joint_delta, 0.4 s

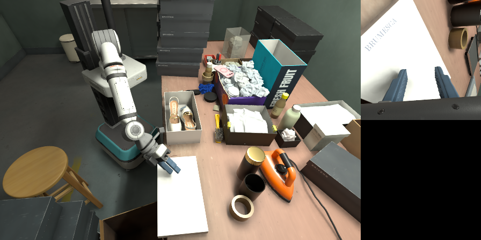R joints 27 57 71 73 30 -8, 821 -271 73, 74 16 -65, 64 11 76, 45. Torso joints 459. Camera 1060 -531 742, -43 53 -73, 77 64 2

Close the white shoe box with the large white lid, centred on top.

R583558455657683288507
